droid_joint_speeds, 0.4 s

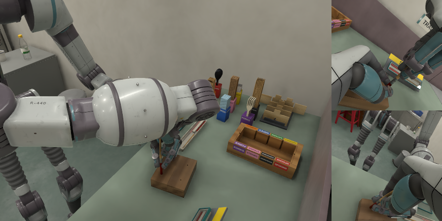R joints 91 -6 -91 60 110 -99 -114, 580 240 152, 1 0 -100, -100 -3 -1, 0, tips 21 44 153, 25 67 155, 9 54 90. L joints -4 23 5 116 57 -27 43, 579 245 84, 47 -81 -35, -87 -50 -1, 0, tips 22 -46 153, 25 -69 155, 9 -56 78. Torso joints 533. Camera 976 -158 706, -56 59 -58, 73 68 0

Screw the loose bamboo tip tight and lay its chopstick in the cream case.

[-0.10, 0.49, 0.12, 0.64, -0.10, 1.10, 1.70, 1.00, 0.001, 0.003, 0.000, 0.001, -0.002, 0.000, 0.000, 0.001, -0.012, 0.00, 0.01, 0.00, 0.00, 0.01, 0.01, 0.00, 1.00, 0.000, 0.000, 0.000, 0.000, 0.000, 0.000, 0.000, 0.000, 0.000, 0.000]
